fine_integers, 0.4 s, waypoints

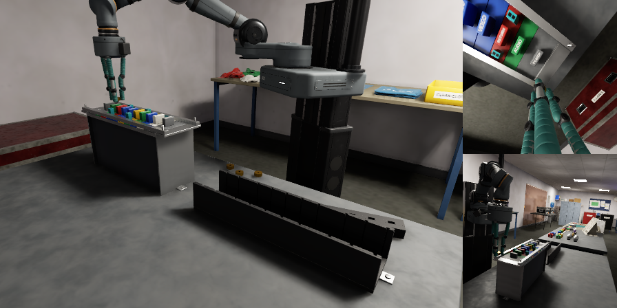R 665 -163 213, 0 0 -100, 97 26 0, 23. Base. Camera 679 959 408, -35 -86 -36, -93 37 2
66529,-16326,21311,19076,24950,-78,2346,0,0,0

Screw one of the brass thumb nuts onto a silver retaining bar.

66529,-16323,21112,27725,14764,-65,41,0,2,0
